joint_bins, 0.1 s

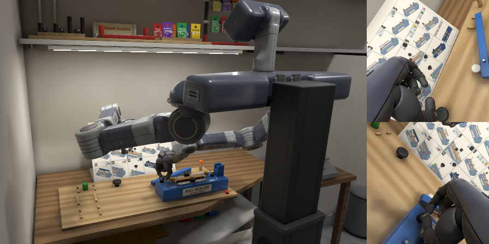R joints 5 54 -88 86 13 -75 76, 485 92 86, 9 4 -99, 98 18 10, 0, tips 17 36 106, 19 53 107, 7 45 63, -10 43 56, -22 42 51. L joints 45 75 -82 70 88 -58 -25, 612 202 179, 0 0 -100, -71 70 0, 9, tips 18 -30 107, 18 -65 108, 6 -43 74, -10 -40 66, -22 -39 59. Torso joints 647. Base. Camera -609 642 657, 83 -49 -25, -50 -86 3

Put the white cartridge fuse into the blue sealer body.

128 128 128 128 128 128 128 1 128 128 128 128 128 128 128 128 128 128 128 128 128 128 128 128 128 128 128 128 128 128 25 128 128 128 128 128 128 128 128 128 128 128 128 128 128 128 128 128 128 128
